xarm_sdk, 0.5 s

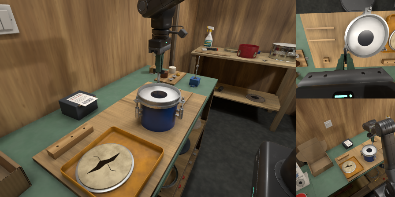R 587 -156 1016, 0 0 -100, -13 99 0, 7. Base. Camera 269 395 1230, 48 -72 -49, -82 -57 2
arm.set_servo_cartesian([586.5, -156.2, 1016.2, 179.9, -0.2, -172.7])
arm.set_gripper_position(53)
base.move(0.0, 0.0, 0.0)

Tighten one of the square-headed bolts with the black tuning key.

arm.set_servo_cartesian([586.6, -155.6, 1016.3, 180.2, 0.3, -239.8])
arm.set_gripper_position(4)
